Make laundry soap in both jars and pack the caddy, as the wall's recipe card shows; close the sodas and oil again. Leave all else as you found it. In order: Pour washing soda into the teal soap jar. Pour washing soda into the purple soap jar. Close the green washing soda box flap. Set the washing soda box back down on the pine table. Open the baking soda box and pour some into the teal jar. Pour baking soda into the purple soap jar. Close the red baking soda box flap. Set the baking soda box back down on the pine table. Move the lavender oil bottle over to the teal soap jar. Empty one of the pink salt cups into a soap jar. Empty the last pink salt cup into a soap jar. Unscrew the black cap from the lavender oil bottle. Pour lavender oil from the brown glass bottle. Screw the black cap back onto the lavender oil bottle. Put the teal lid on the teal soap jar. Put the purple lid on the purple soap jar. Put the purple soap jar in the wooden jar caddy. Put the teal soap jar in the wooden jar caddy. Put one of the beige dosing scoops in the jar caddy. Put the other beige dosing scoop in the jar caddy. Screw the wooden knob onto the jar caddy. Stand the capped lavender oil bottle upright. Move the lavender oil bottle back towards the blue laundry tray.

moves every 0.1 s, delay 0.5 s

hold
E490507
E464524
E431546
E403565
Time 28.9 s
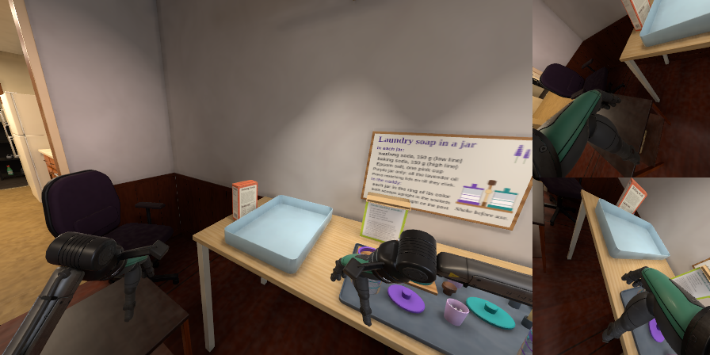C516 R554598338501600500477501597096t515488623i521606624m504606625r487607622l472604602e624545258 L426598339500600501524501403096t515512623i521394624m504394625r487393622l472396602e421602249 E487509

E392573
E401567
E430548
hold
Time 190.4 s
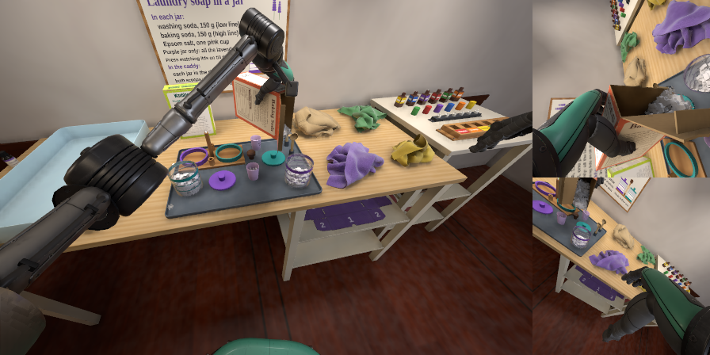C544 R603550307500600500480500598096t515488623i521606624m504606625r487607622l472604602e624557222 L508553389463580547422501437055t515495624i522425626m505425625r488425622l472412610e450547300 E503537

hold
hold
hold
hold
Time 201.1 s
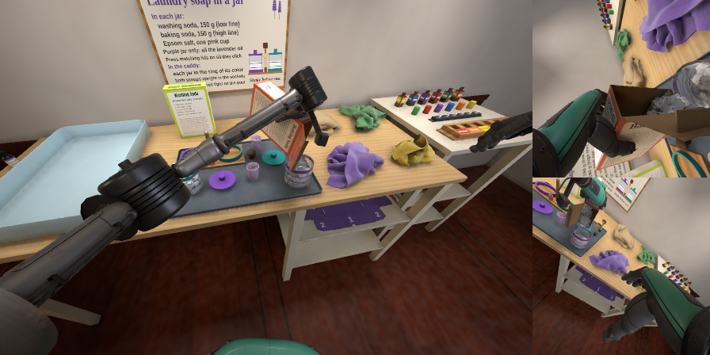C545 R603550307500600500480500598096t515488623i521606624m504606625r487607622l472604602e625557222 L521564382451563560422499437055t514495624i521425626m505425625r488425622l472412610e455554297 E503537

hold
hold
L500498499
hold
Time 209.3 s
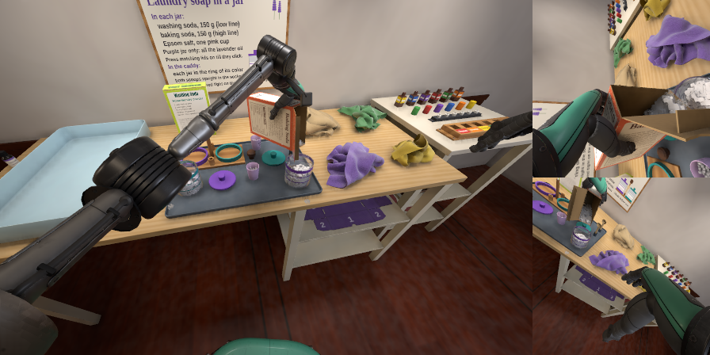C545 R603550307500600500480500598096t515488623i521606624m504606625r487607622l472604602e624557223 L513564392476592531422501437055t514495624i522425626m504425625r488425622l472412610e455544300 E503537

L496472475489485478500
L496484472489485477500
L497493471488484477500t502469496
L497499471488484477500
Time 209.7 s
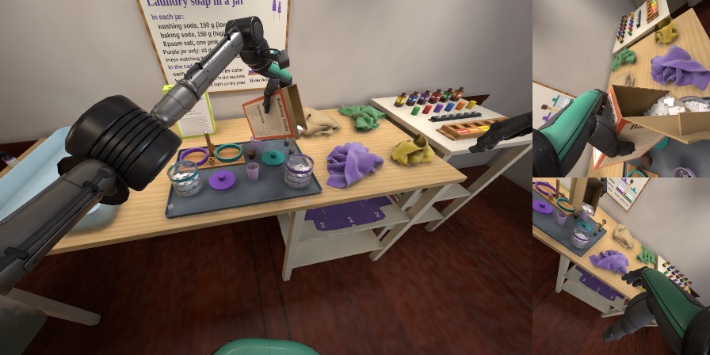C544 R603550307500600500480500598096t515488623i521606624m504606625r487607622l472604602e624557222 L509555392504600508428508431054t513494624i522425626m505425625r488425622l472412610e452534301 E503537

L497501471488484477500
L497503470488484476500
L497505470488484476500
L498509470489485477500
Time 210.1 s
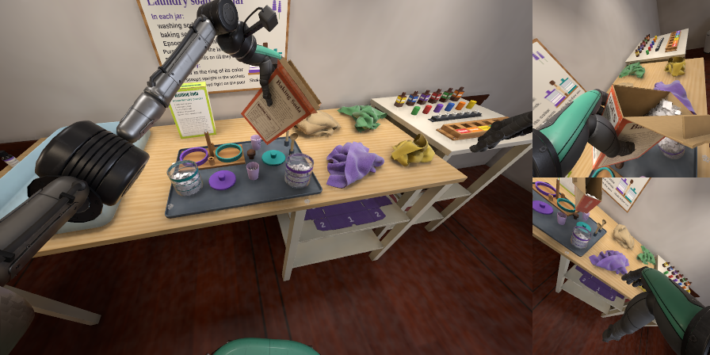C545 R603550307500600500480500598096t515488623i521606624m504606625r487607622l472604602e624557223 L509547380536593497451516415054t513495624i522426626m505425625r488425622l472412610e437547300 E503537

L499516471489486478500t504469496i499517496
L499521473490487479500
L499519480492490484500
L500512487495494490500
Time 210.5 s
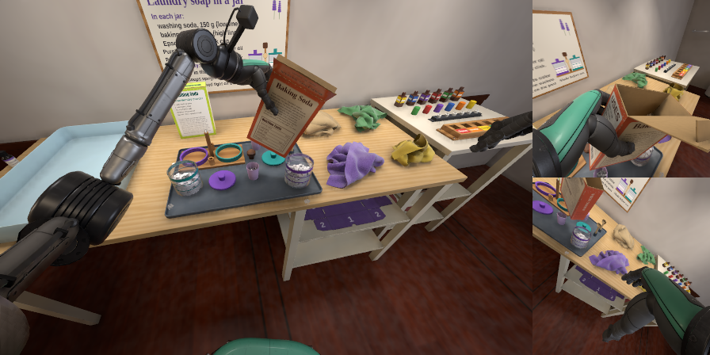C545 R603550307500600500480500598096t515488623i521606624m504606625r487607622l472604602e624557223 L508547368567574495479513403054t513495624i521426626m505425625r488425621l472412610e426565292 E503537

L500505494498497495500
L500502498499499498500
L500500499
L500499499
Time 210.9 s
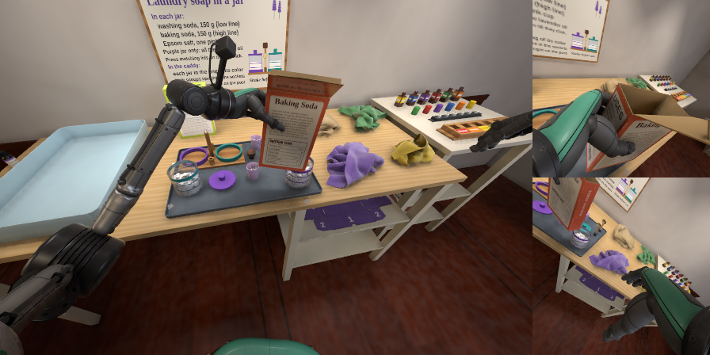C545 R603550307500600500480500598096t515488623i521606624m504606625r487607622l472604602e624557223 L508554358586551502500503400054t514495624i521426626m505426625r488425621l472412610e421581279 E503537

hold
hold
hold
L500499500499500499500
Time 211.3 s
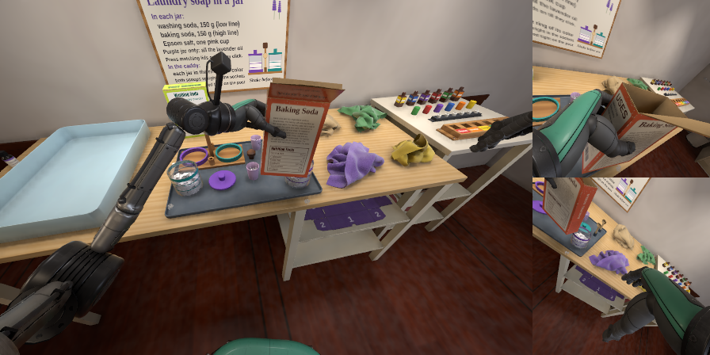C545 R603550307500600500480500598096t515488623i521606624m504606625r487607622l472604602e624557223 L508556356588547503503500400054t514495624i521426626m505426625r488425621l472412610e421584276 E503537

R497499501500501502500
R492499506500502507500
R483500513501505514500 Lt504469496m500509498r500503500
R472500522502509523500
